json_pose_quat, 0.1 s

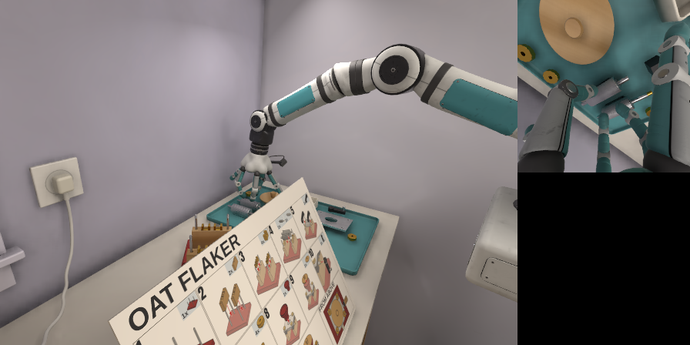R 777 72 840, 7 10 -99, -20 98 9, 41, tips 0 -28 147, 111 -36 131, 17 23 146, -17 23 147, -113 -36 129. Base. Camera 166 722 1259, 62 -70 -36, -73 -68 4
{"arm": {"position": [0.777, 0.072, 0.840], "rotation": [0.038, -0.099, 0.993, 0.048], "gripper": 0.041, "thumb": [0.000, -0.028, 0.147], "index": [0.111, -0.036, 0.131], "middle": [0.017, 0.023, 0.146], "ring": [-0.017, 0.023, 0.147], "little": [-0.113, -0.036, 0.129]}, "base": [0.000, 0.000, 0.000]}

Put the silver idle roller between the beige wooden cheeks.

{"arm": {"position": [0.778, 0.073, 0.826], "rotation": [0.039, -0.101, 0.993, 0.049], "gripper": 0.040, "thumb": [0.000, -0.027, 0.147], "index": [0.114, -0.037, 0.128], "middle": [0.016, 0.022, 0.147], "ring": [-0.016, 0.022, 0.147], "little": [-0.112, -0.036, 0.130]}}
